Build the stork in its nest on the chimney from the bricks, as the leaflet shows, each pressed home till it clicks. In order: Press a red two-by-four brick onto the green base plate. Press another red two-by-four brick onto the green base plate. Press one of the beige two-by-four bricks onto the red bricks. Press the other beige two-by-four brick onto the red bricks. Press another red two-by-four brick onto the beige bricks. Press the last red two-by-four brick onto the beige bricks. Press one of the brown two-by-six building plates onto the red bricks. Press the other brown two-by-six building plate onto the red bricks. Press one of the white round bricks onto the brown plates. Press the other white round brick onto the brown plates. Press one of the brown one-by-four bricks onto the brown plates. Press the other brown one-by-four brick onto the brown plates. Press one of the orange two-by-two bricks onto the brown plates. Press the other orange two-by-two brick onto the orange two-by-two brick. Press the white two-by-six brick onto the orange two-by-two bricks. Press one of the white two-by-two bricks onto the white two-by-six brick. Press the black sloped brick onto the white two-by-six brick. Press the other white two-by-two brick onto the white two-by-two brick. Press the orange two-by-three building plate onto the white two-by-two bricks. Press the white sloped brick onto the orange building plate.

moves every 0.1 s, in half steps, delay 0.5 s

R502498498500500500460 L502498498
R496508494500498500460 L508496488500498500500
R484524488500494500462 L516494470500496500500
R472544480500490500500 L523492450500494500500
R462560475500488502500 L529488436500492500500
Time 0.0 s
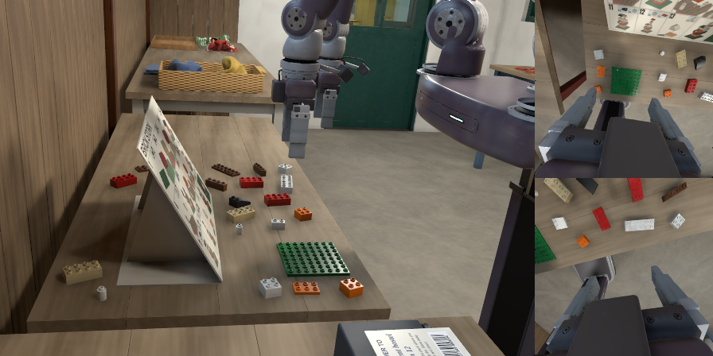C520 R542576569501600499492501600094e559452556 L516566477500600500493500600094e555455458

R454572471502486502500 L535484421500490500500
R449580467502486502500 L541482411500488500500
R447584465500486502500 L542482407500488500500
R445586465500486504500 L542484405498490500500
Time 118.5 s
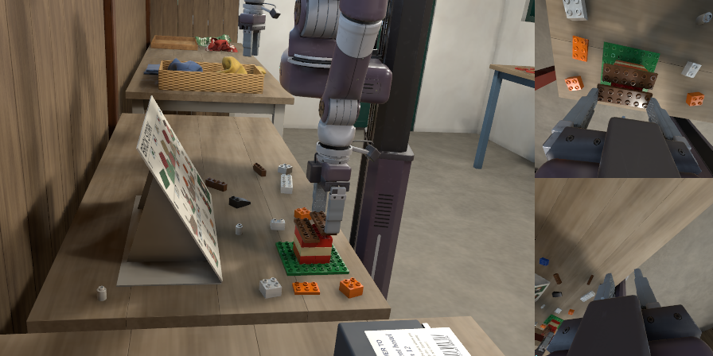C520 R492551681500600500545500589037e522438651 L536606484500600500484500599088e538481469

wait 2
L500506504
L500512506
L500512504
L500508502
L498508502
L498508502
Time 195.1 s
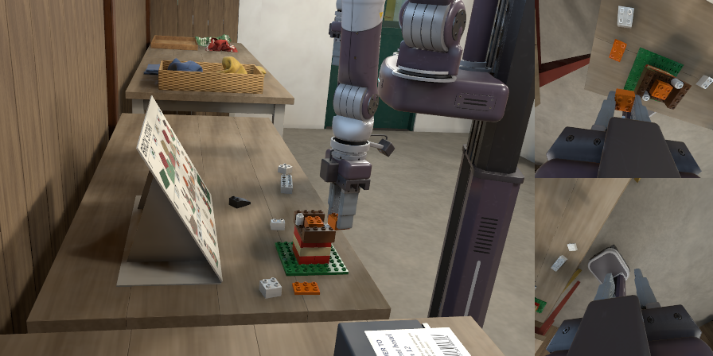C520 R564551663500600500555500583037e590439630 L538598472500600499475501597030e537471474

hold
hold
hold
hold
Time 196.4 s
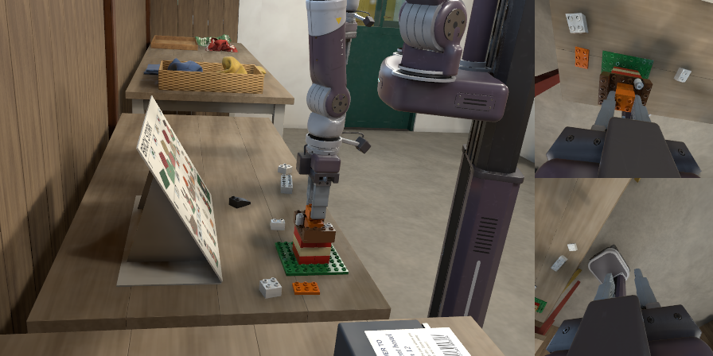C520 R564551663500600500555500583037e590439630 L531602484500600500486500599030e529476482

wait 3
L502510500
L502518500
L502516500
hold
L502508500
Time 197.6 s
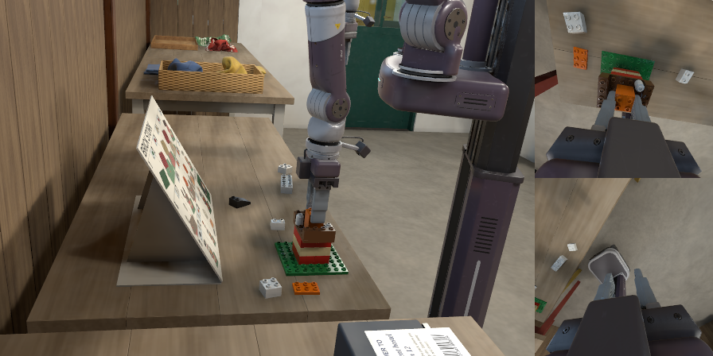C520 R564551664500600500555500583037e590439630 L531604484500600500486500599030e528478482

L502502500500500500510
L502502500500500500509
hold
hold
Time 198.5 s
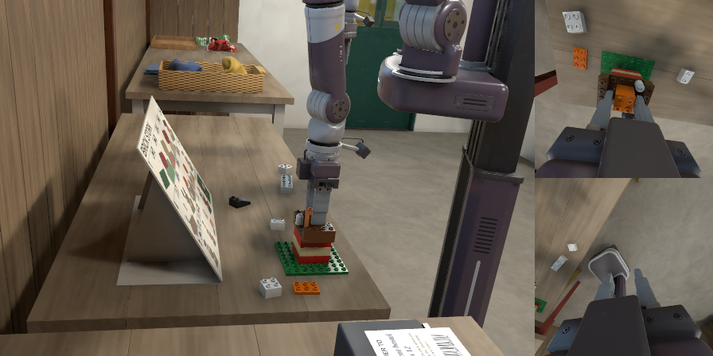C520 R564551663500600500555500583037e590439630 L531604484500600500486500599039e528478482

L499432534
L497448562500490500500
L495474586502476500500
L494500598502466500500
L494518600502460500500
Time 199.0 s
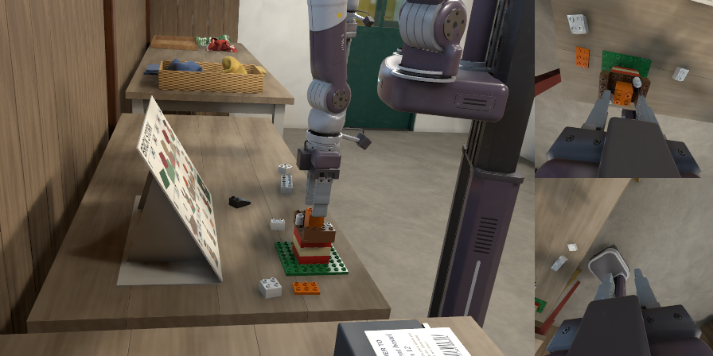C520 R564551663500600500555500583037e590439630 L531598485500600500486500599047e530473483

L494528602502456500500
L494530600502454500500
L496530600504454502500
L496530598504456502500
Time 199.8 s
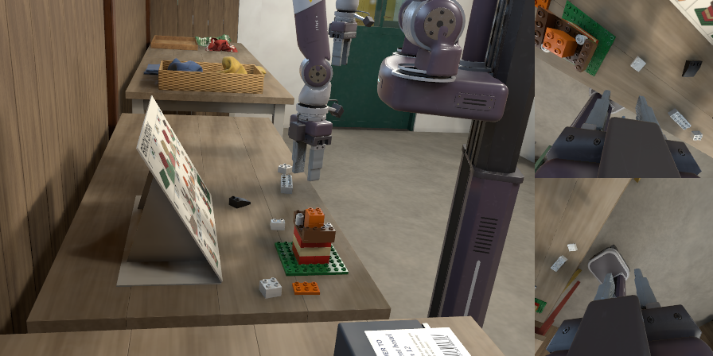C520 R564551663500600500555500583037e590439629 L528596525500600499440501580047e524470526

L494530598504456502500
L494530598502456500500
L494530598502454500500
Re500498500 L492530596502456502500e527538554
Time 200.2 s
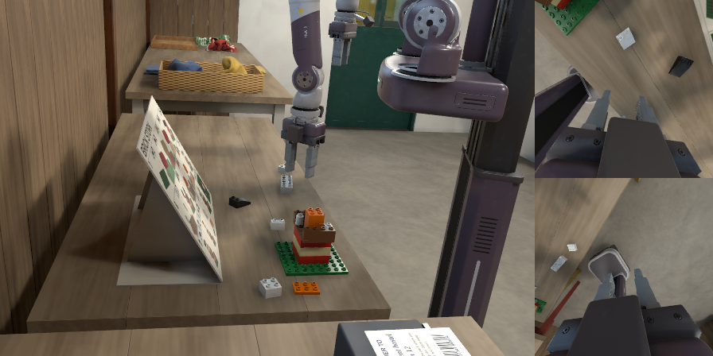C520 R564551664500600500555500583037e590439629 L527603546500600498417501556047e526476547

Re500498500 L491528588502462502500e529538542
L493524572502472502500
L497520548502484502500
L498516526
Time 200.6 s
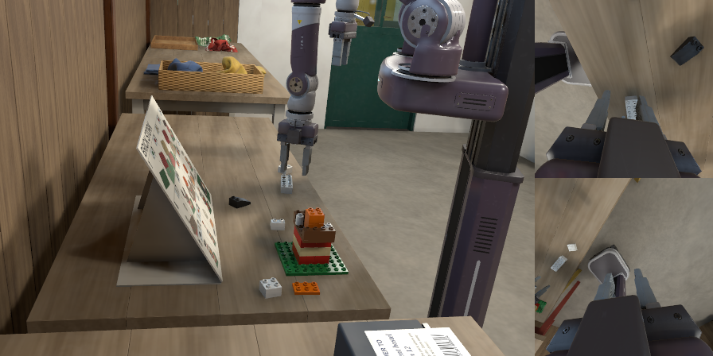C520 R564551664500600500555500583037e590439630 L526610568501600499403501525047e531484563

L502508510
hold
hold
L500500498
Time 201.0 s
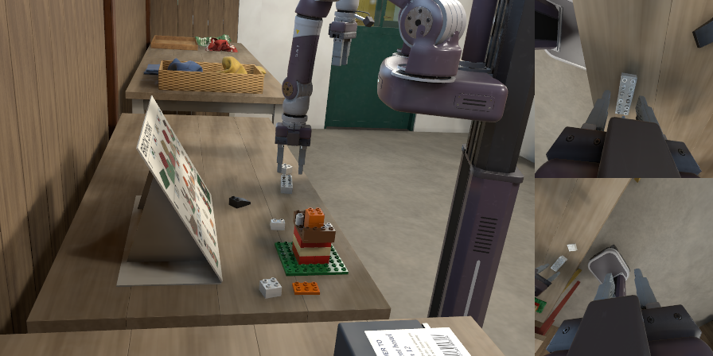C520 R564551664500600500555500583037e590439630 L524615583500600499400500504047e535490569

hold
hold
hold
hold
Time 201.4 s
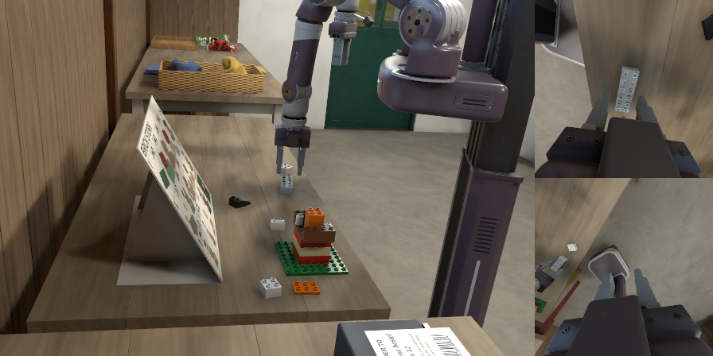C520 R564551664500600500555500583037e590439630 L524617585500600500400500503047e536493571

hold
L502498496
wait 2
L500498498
hold
L500500498
L498510498
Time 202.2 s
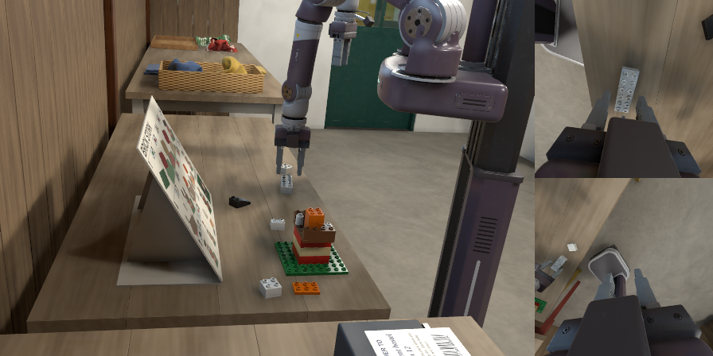C520 R564551664500600500555500583037e590439630 L524617585500600500400500503047e536493571

L496522500500502500500
L496532500
L500536498
L502526498
L502514498
hold
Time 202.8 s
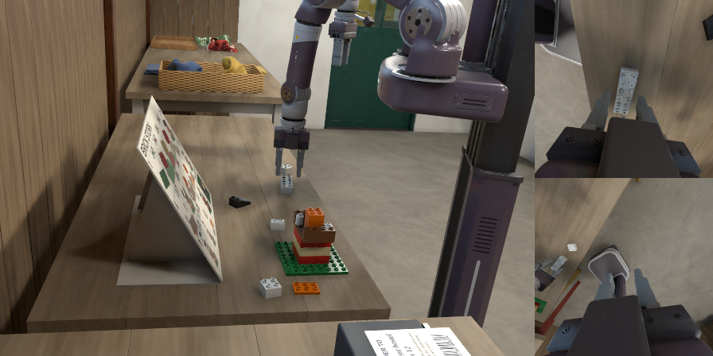C520 R564551664500600500555500583037e590439630 L523620585500600500400500504047e535496572

hold
hold
L502498498500500500460
L502498498500500500460
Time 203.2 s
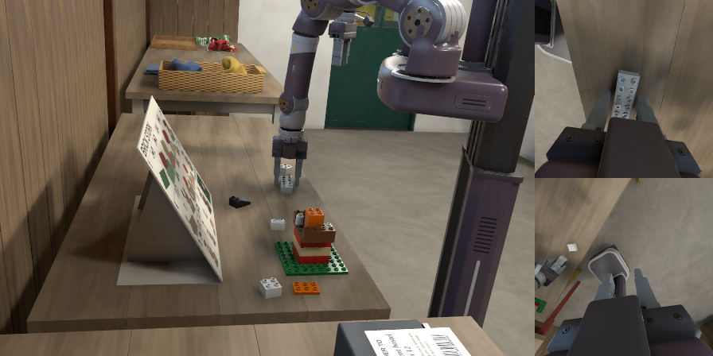C520 R564551664500600500555500583037e590438630 L523626585500600500400500504047e535502572

L500500498500500500467
hold
hold
hold
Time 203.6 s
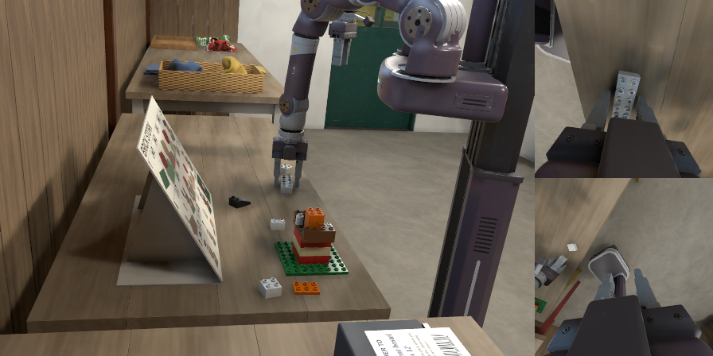C520 R564551664500600500555500583037e590439630 L523626585500600500400500504033e535502572

L504484484
L503468468
L505458448500498500500
L507456428500496500500
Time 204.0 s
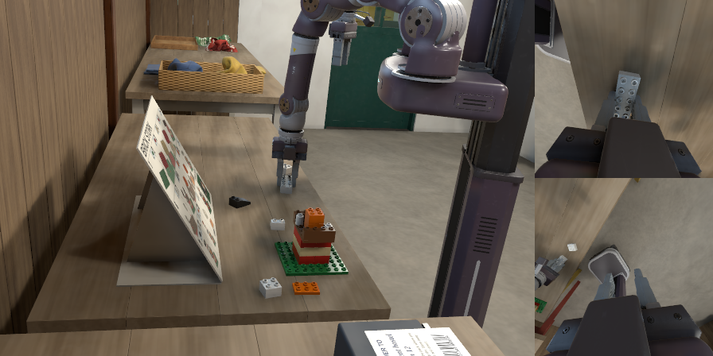C520 R564551664500600500555500583037e590439630 L523626585500600500400500504030e535502572

L507452414500496500500
Re500500500 L508450406500494498500e473446446
Re500502500 L508450404498494498500e471448442
L506452404498494500500
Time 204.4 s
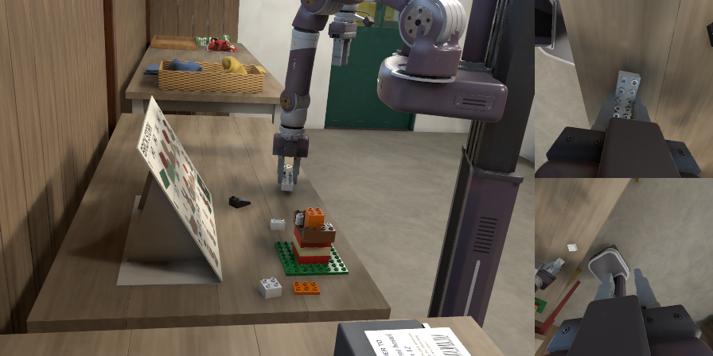C520 R564551664500600500555500583037e590439630 L523620579500600500400500504030e533495569

L508454400498494500500
L510456398498494500500
L510462396498494500500
L508468396498494500500
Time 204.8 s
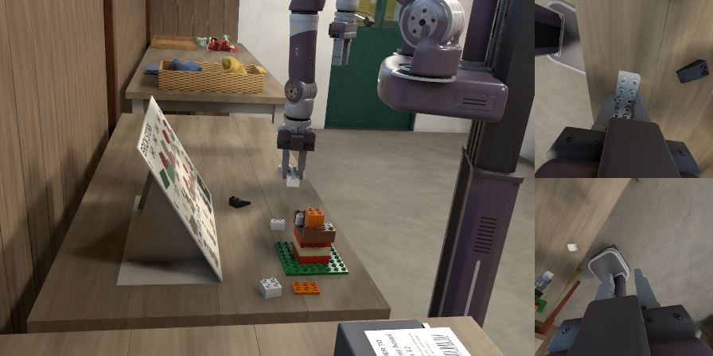C520 R564551664500600500555500583037e590439630 L525611562500600501400500500030e529486560

L508472394498492500500
L510478394
L510484392496494500500
L510486392496492500500
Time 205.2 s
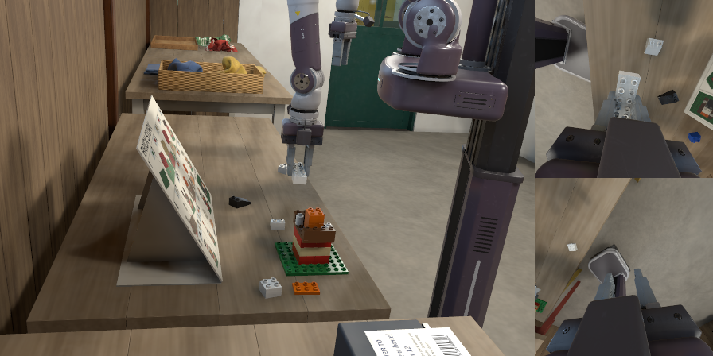C520 R564551664500600500555500583037e590439630 L527601537500600501400500495030e524474538

L510488392
L510490394498494500500
L508494404498494498500
L507496420496496498500
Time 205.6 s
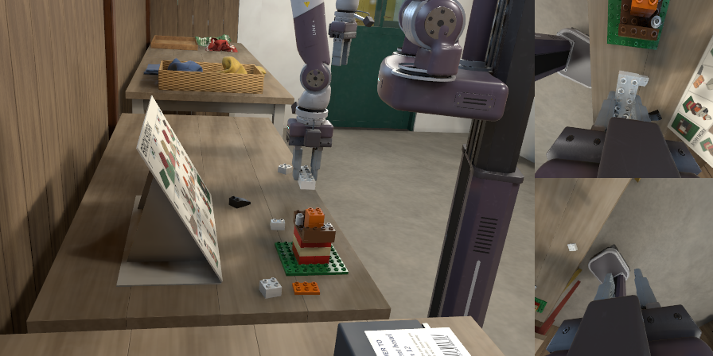C520 R564551663500600500555500583037e590439630 L529596514500600501400500491030e523469513

L503502446
L501504468
L502504486
hold
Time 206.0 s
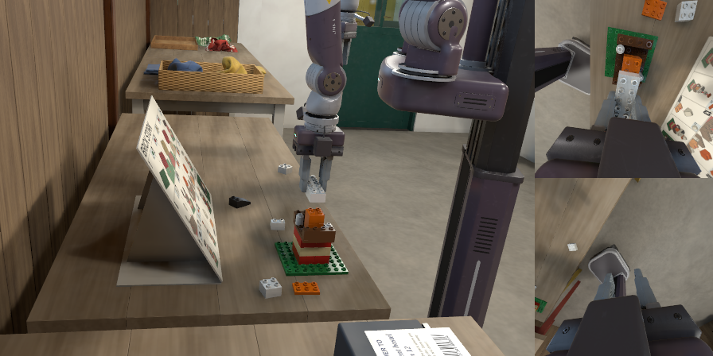C520 R564551663500600500555500583037e590439630 L531594494500600501401500487030e528467495

hold
L500498500
hold
hold
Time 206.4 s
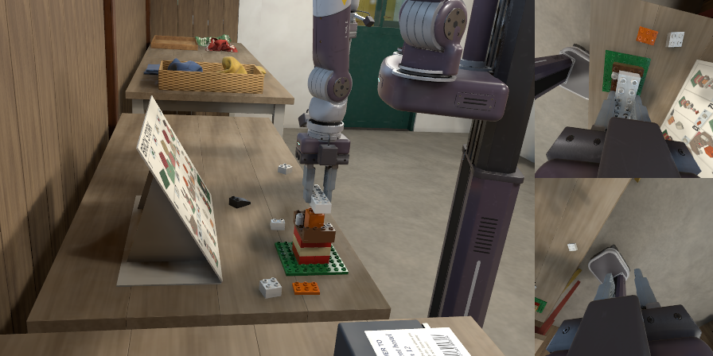C520 R564551663500600500555500583037e590439630 L531594484500600500401500486030e532468484

hold
L500498502
hold
hold
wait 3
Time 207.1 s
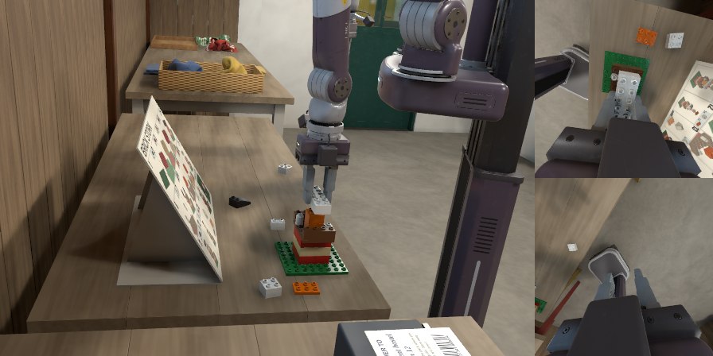C520 R564551663500600500555500583037e590439630 L531594484500600500401500486030e532468484

hold
L502510500
L502520500
L502518500500498502500
L500512500
L500504500500500500500
hold
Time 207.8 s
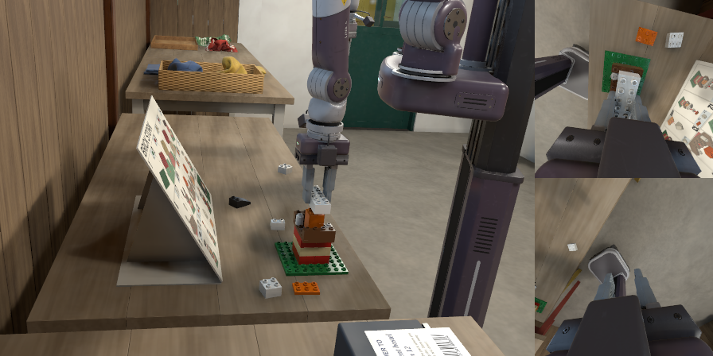C520 R564551663500600500555500583037e590439630 L531595484500600500401500486030e532469484

hold
hold
hold
hold
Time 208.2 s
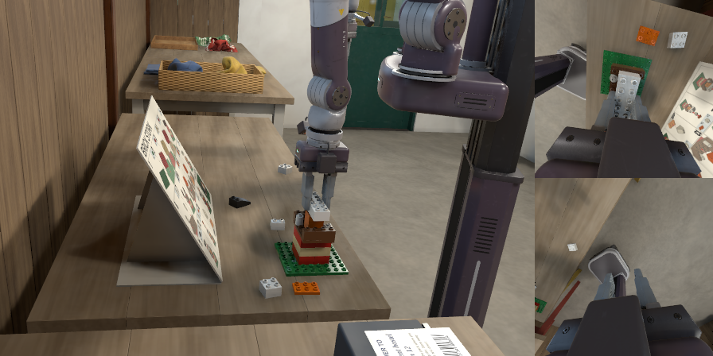C520 R564551663500600500555500583037e590439630 L531598484500600500401500485030e531472483

L502510500
L502518500
L502516500
hold
L502508500
L502504500
L502502500
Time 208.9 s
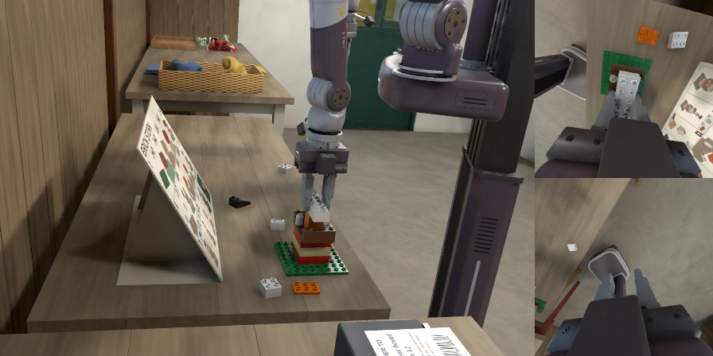C520 R564551663500600500555500583037e590439630 L531599484500600500401500485030e530473483

hold
hold
L502502500500500500510
L502502500500500500509
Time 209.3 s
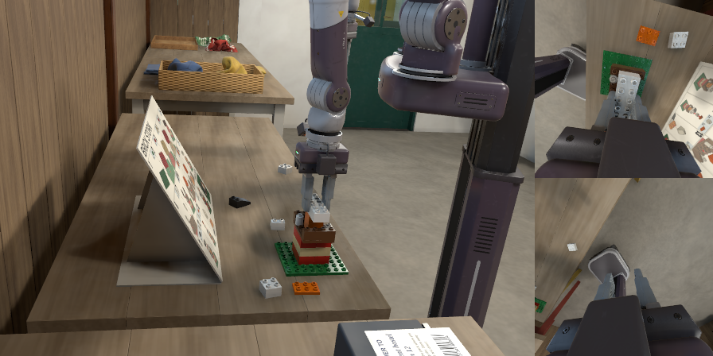C520 R564551663500600500555500583037e590439630 L531599484500600500401500485030e530472483

hold
hold
hold
hold
L500478502500500500508
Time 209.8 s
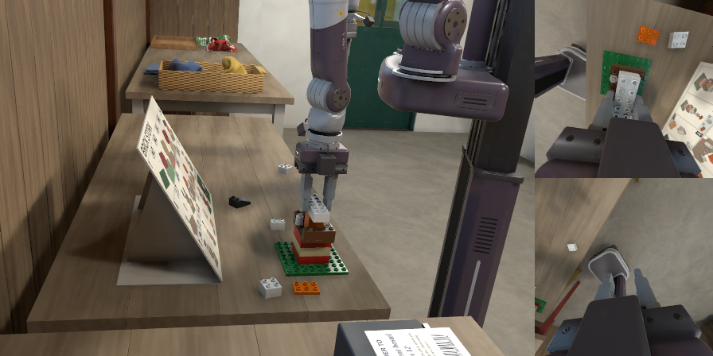C520 R564551663500600500555500583037e591439630 L531599484500600500401500485040e530473483

L500454506
L500436520
L501430538
L499448568502506500500
L496474596502512500500
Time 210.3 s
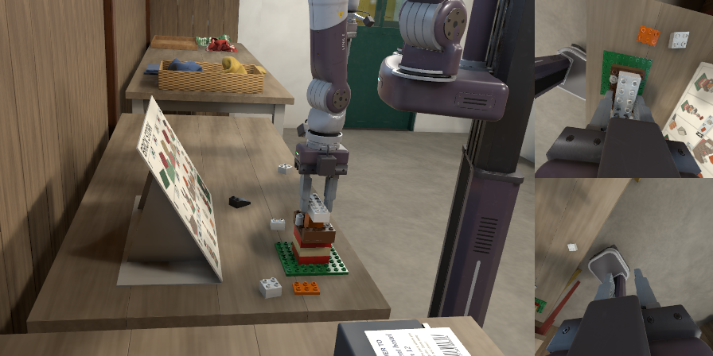C520 R564551663500600500555500583037e591439630 L531599484500600500401500485039e530473483

L496502606500516498500
L496520608500520500500e460520595
L498528608502522500500e466528599
L496528608504524500500e480530602
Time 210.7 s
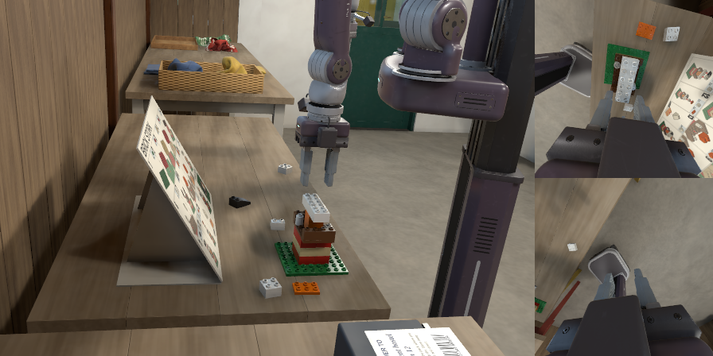C520 R564551663500600500555500583037e590439630 L530585490499600499401499485046e534461490

L498528608504524500500e490530604
L498528606504522500500
L496528604502522500500
L496528606502524502500
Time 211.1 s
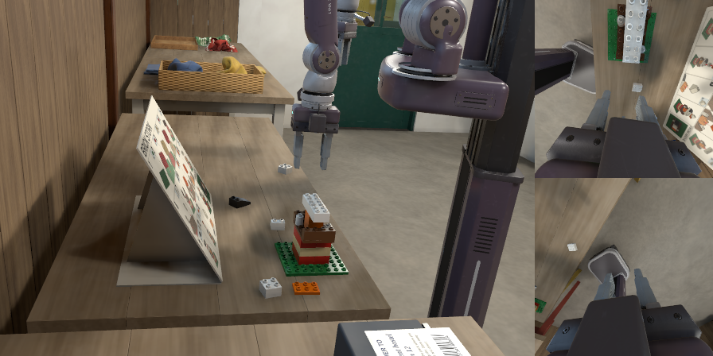C520 R564551663500600500555500583037e590438630 L529588516500600499400500501047e528461516

L496528606504522502500
L494528606504522500500
L496528602502522500500
L496530602502522500500
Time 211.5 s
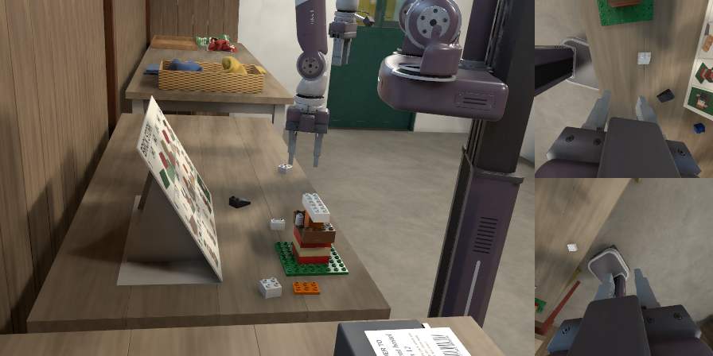C520 R564551663500600500555500583037e590439629 L528594540501600499402501518047e528467540

L496530604502524502500
L496528606502524502500
L496528608502522500500
L498528604502522500500
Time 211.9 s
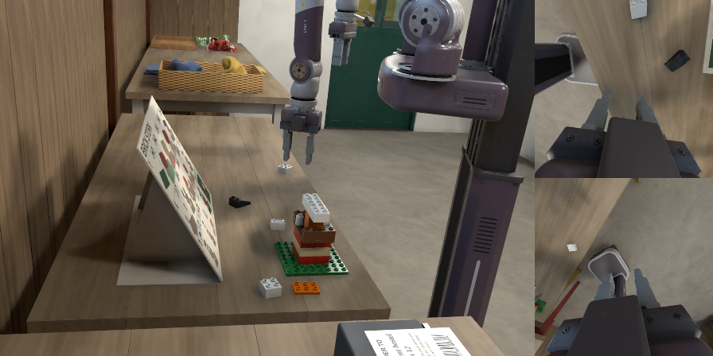C520 R564551664500600500555500583037e590439629 L526599560500600500405501532047e531472554

L498528604502522500500
L496528602502522500500
L497528590502518500500
L497526574502514500500
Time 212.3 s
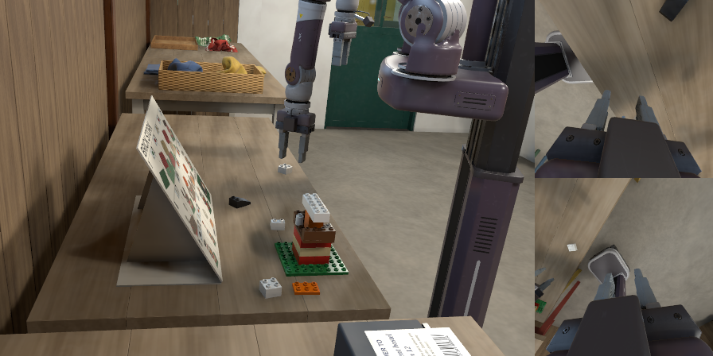C520 R564551664500600500555500583037e590439629 L525607586500600499413500550047e538483571

L499522550
L500516528
L500508512
hold
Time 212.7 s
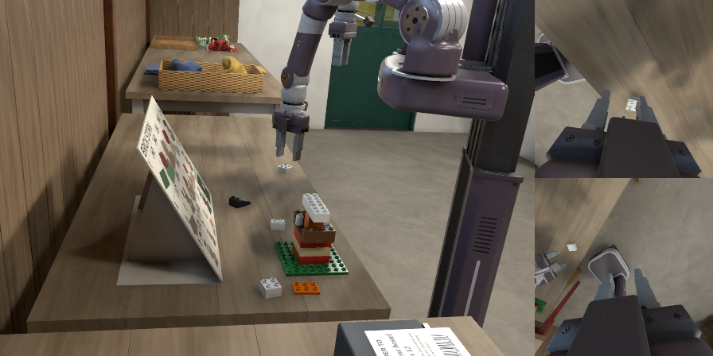C520 R564551664500600500555500583037e591439629 L524613608500600499422501563047e542496580

L502500498502502502500
hold
hold
hold
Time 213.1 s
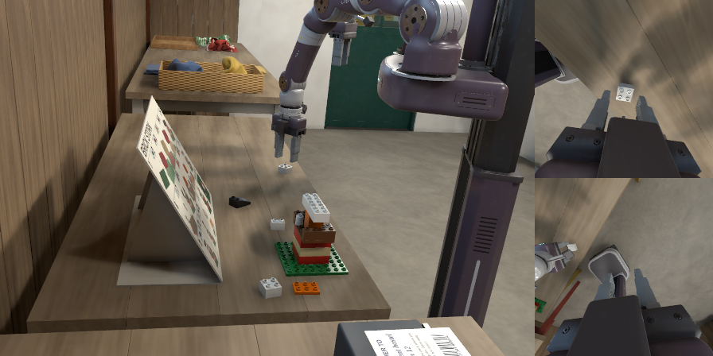C520 R564551664500600500555500583037e591439629 L523617616500600499424501565047e544503583

L500510500
L502524502
L502534500
L502536498
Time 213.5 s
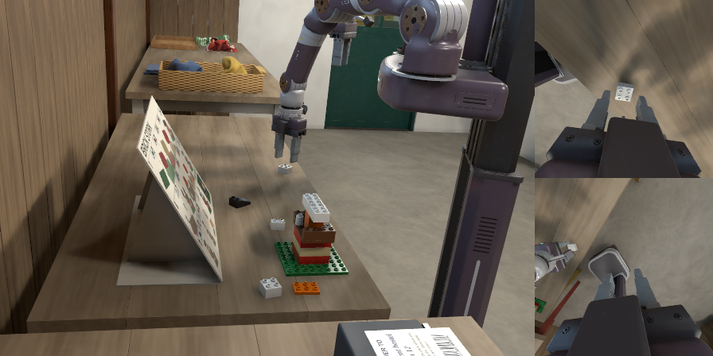C520 R564551664500600500555500583037e591439629 L524617616500600500425500566047e544503583

L502526498
L502514498
hold
hold
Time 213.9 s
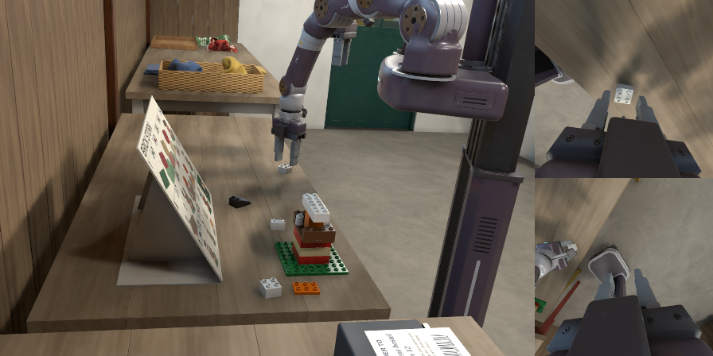C520 R564551664500600500555500583037e591439629 L524621617500600500425500566047e544505583

hold
hold
hold
hold
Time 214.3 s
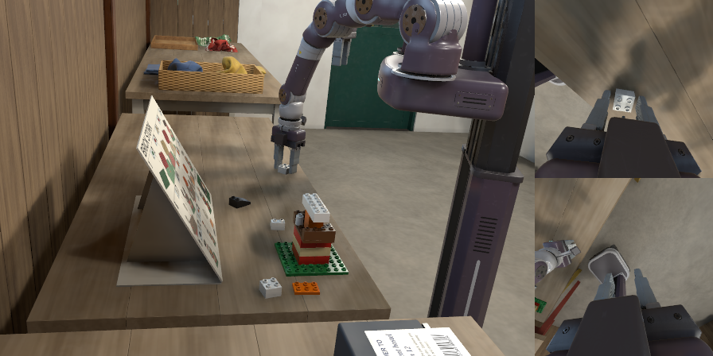C520 R564551664500600500555500583037e591439629 L524626617500600500425500566047e544512583

hold
L502498496500500500460
L502498496500500500460
L500498498500500500464
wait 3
L504486482
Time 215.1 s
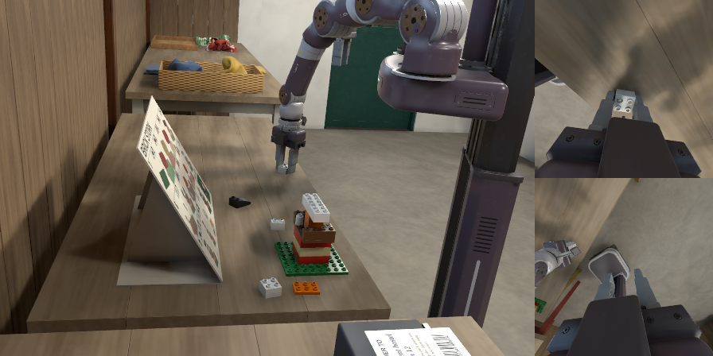C520 R564551664500600500555500583037e591439629 L524626616500600500425500566031e544511583

L503472464
L503466444500496500500
L505468422500490498500
L506468406500484498500
L508466398498480500500
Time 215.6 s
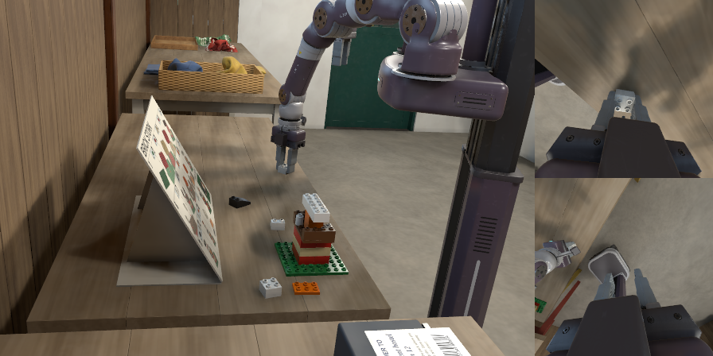C520 R564551664500600500555500583037e591439629 L524626617500600500425500566030e544512583

L508466396498480500500
L506468394498480500500
L506468392498478500500
L508468394498478498500
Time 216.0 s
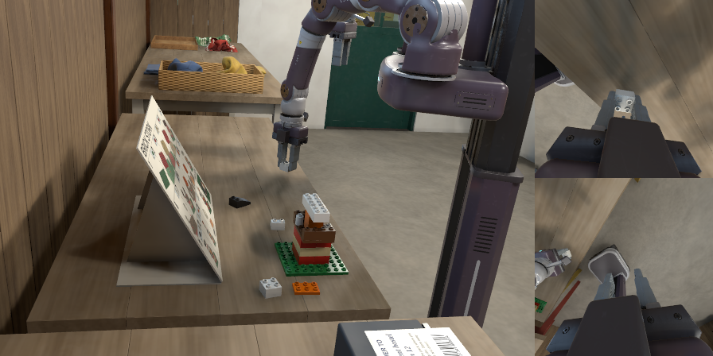C520 R564551664500600500555500583037e590439629 L524619602500600501421499562030e540497578

Re500502500 L508468394500480498500e467464443
Re500504500 L506468396500480498500e465466439
Re500502498 L504468396498480500500e469468429
L506470394498480500500
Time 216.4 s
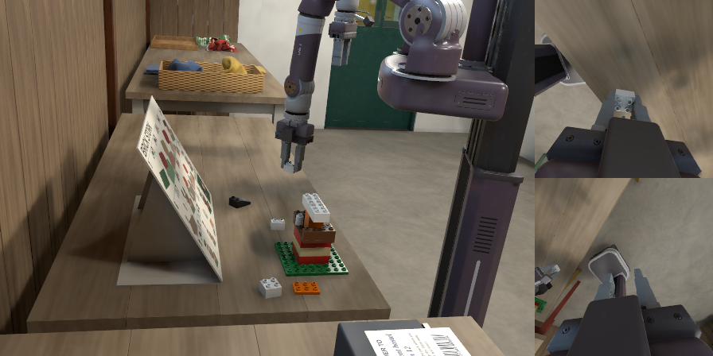C520 R564551664500600500555500583037e590439630 L526612580499600501413499549030e535486567

L506470392498478500500
L506468392498478500500
L506468394498480500500
L508468396496480500500
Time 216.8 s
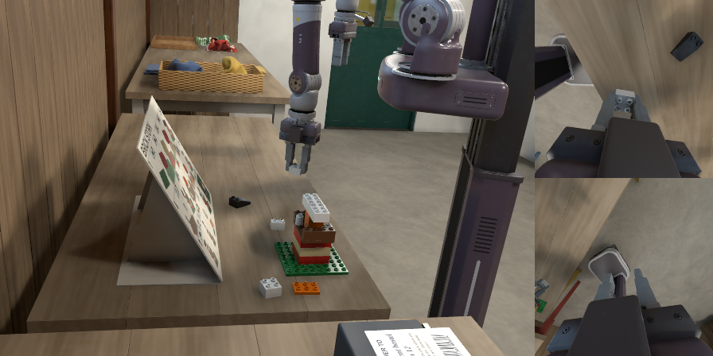C520 R564551664500600500555500583037e591439630 L527606560500600501407500537030e529480557

L508468394496478500500
L506468392496478500500
L506470392496480500500
L506470394498480500500
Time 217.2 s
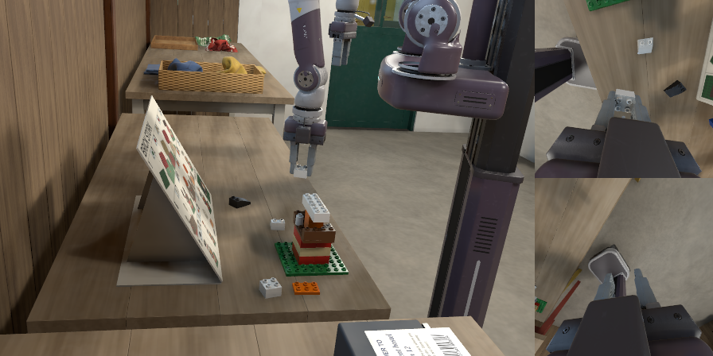C520 R564551664500600500555500583037e591439629 L528599537500600501402500522030e523473537

L508472394498478498500
L506476396496478498500
L504488408498482500500
L505502426498488500500
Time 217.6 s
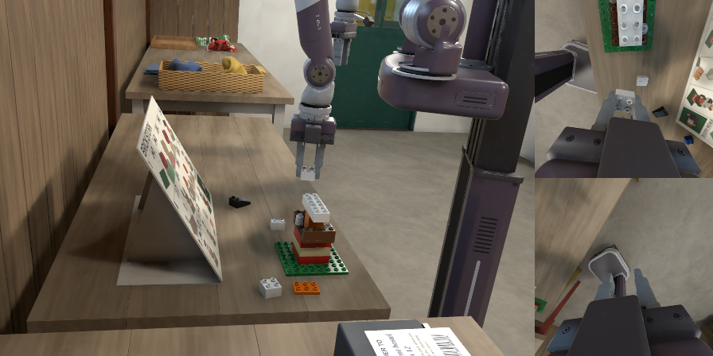C520 R564551663500600500555500583037e591439629 L530592514500600501400500506030e524466512

L503514452498492500500
L500518476
L500512492
hold
